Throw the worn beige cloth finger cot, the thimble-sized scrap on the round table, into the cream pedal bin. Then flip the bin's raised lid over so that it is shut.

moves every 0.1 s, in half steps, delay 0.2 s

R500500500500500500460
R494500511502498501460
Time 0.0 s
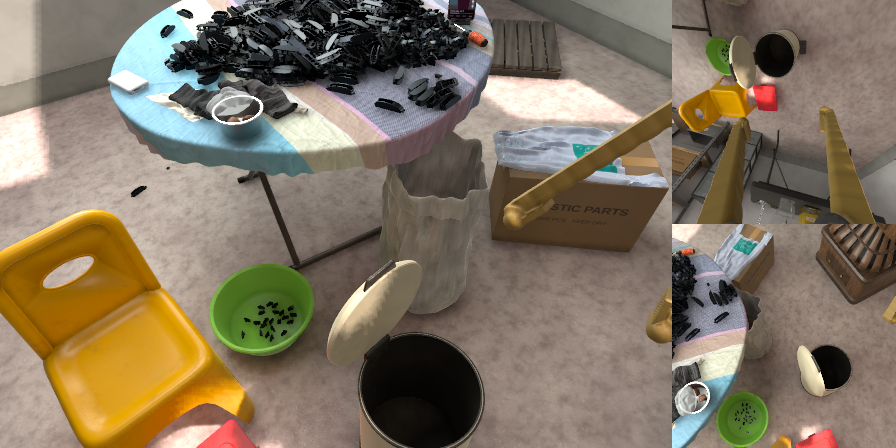C546 R557600324458590489569524432140

R486504527506494502460
R476508553513488506500
R463512578520482509460
R454514592522478510460
R451516600525476508460
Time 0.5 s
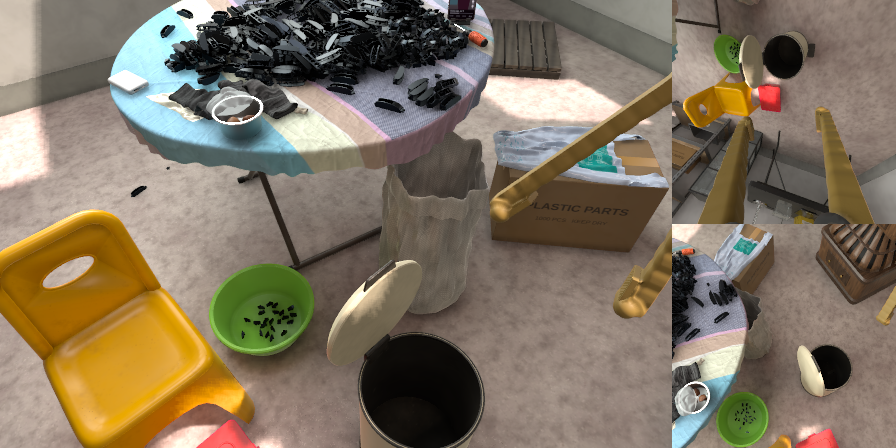C546 R553601332456589492573530439122

R450514601526476509460
R450514601526476509460
R450516601526478509460
R453516600527476507461
R452516602528476505500
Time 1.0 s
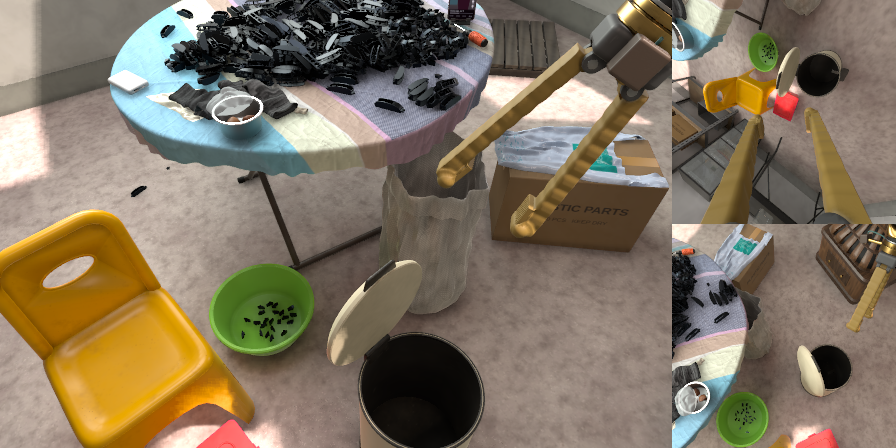C546 R540605358451587500582546465081

R452514602528476505500
R451516600528476505500
R452516602526476505500
R452516602527476503500
R452514604527476503500
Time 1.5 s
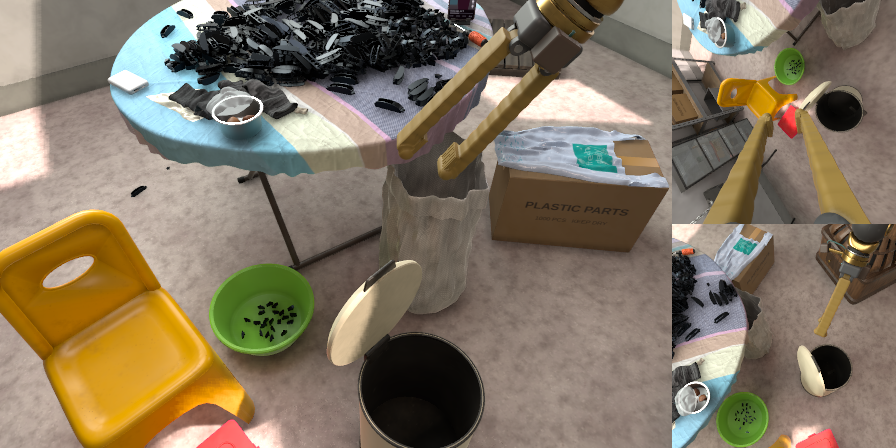C546 R526609385446584508584554497046

R453516600527474501500
R452516602527474501500
R452516602528474499500
R453516600526476498500
R453514600527476496500
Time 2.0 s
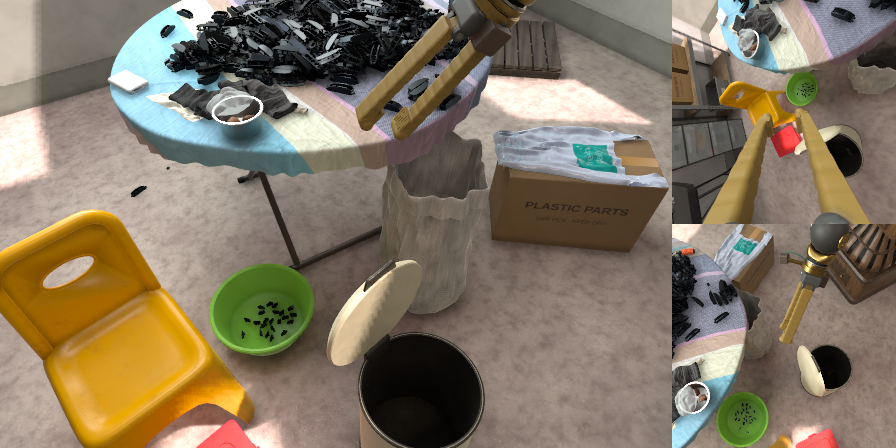C546 R513613412444581514581551530046

R451516600527474496500
R450516601525474496500
R453518600525474494500
R454520598527476495500
R452524596527476495500
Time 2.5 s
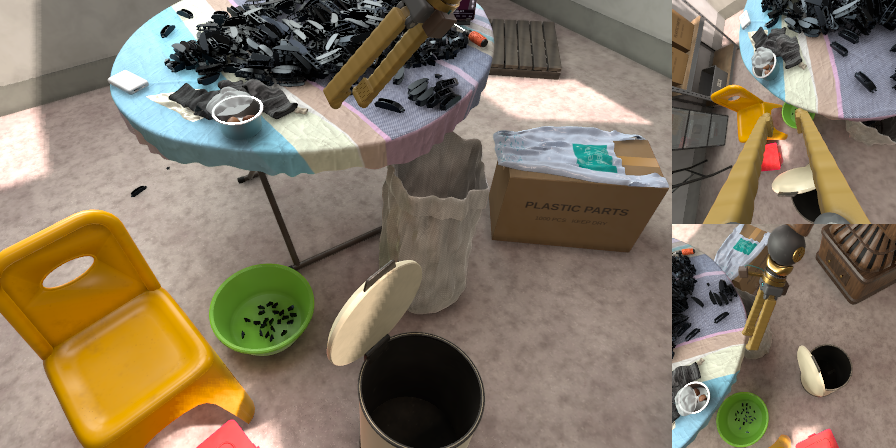C546 R500618439444581518572536559046

R454530596527476495500
R455536594526474492500
R454544590526474492500
R458550587525476494500
R465544571521480494500
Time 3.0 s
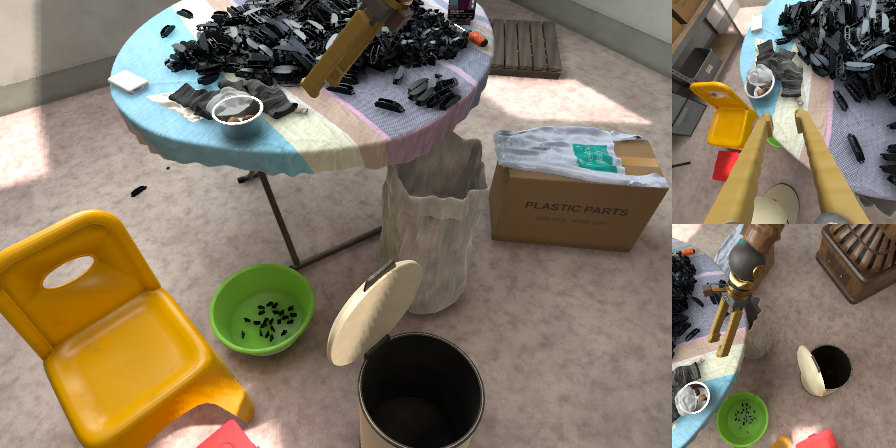C546 R487626465445580524556514582046

R477534549516486497500
R488520528511492499500
hold
hold
hold
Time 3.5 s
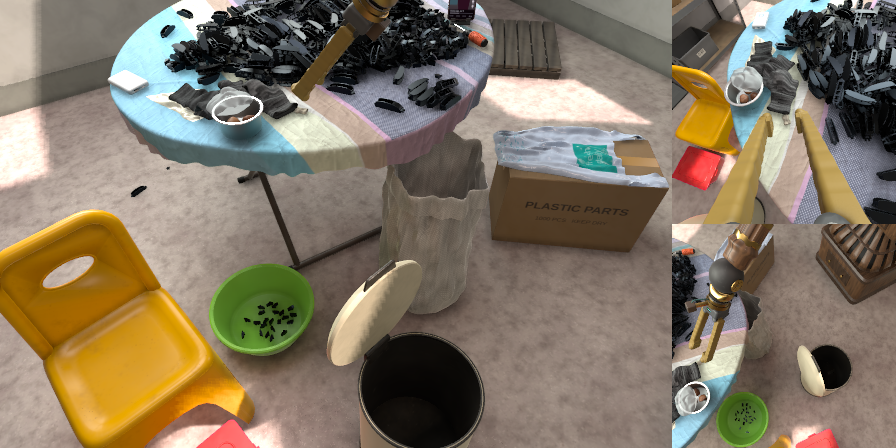C546 R480635479445579527544500590046

R498502499
R492510504
R485522507
R476540513
R471550516
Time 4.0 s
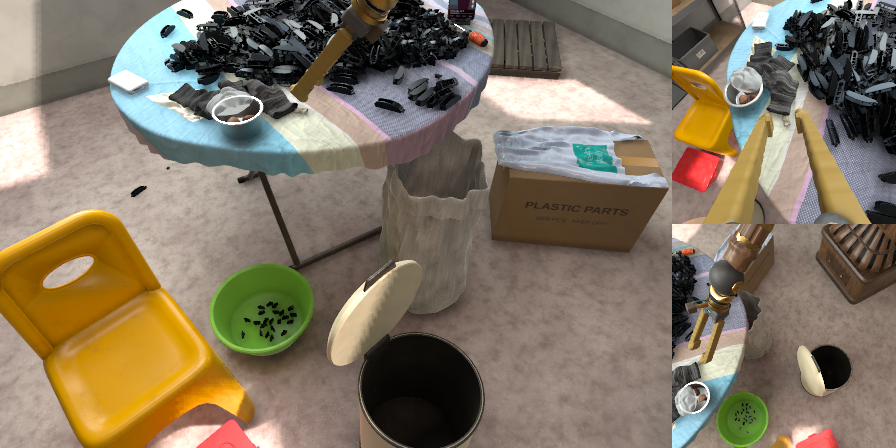C546 R479637480445579527544500590046

R482548511
R492534504
R499522502
R500512500
R500508500
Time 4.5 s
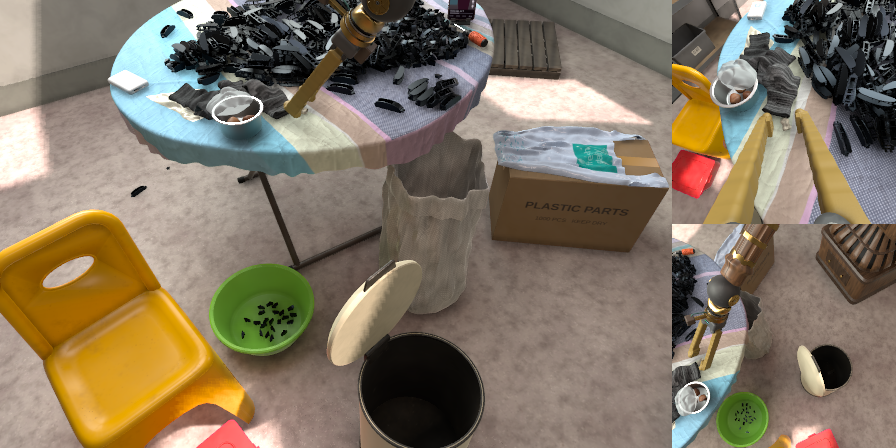C546 R475648482445579527544500590046

R501508498
R500508500
R500506500
hold
hold
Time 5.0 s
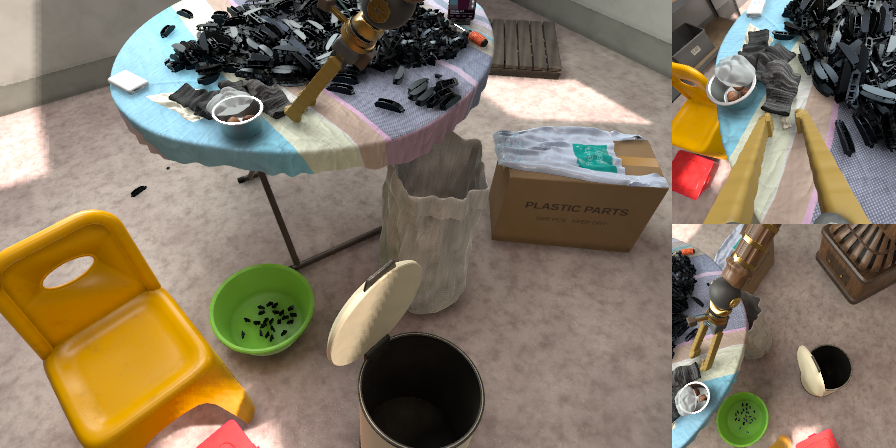C546 R475651482445579527544500590046

R499502502500500500490
R497502503500500500490
R497502503500500500490
R497502501500500500460
R497502501500500500460
hold
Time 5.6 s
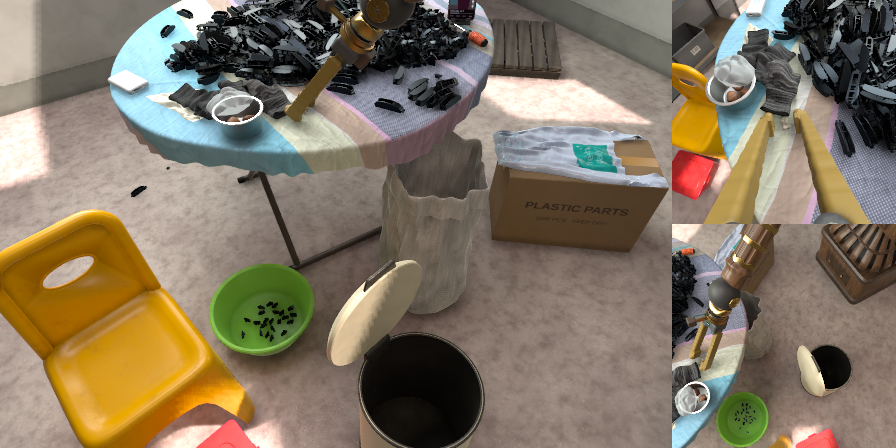C546 R474651482445579527544500590037

hold
hold
hold
hold
hold
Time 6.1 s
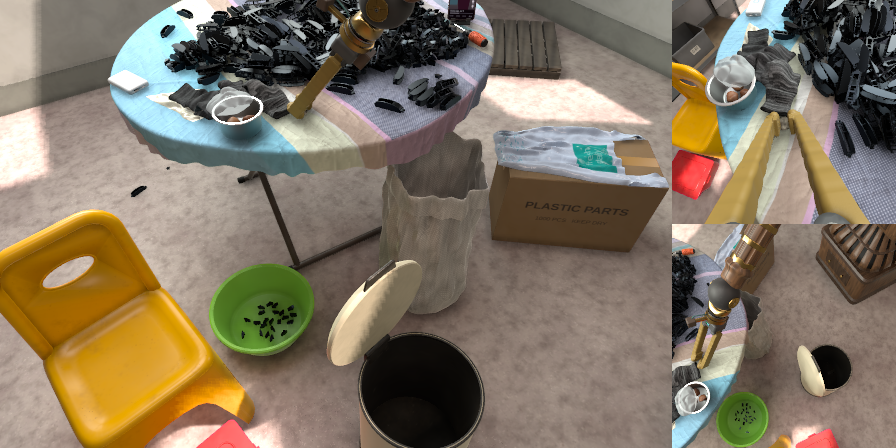C546 R474651482445579527544500590012

hold
hold
hold
R500486500
R503466497
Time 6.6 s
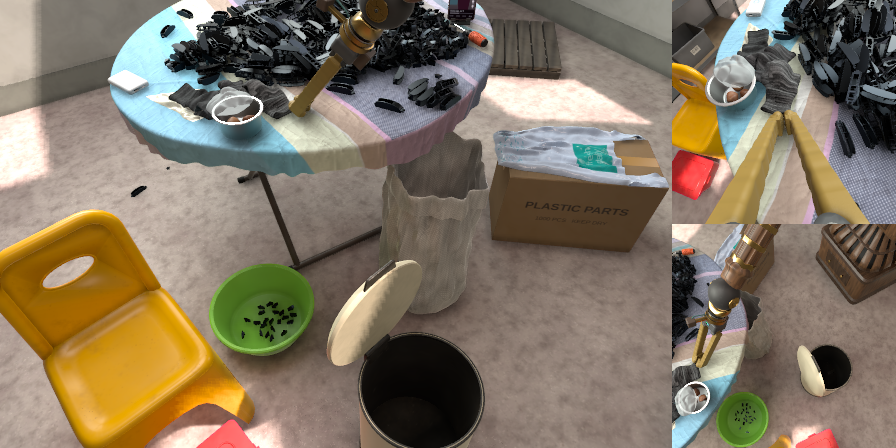C546 R474651482445579527544500590001

R510440484
R514428471500498500500
R515442467
R514466471
R508486482
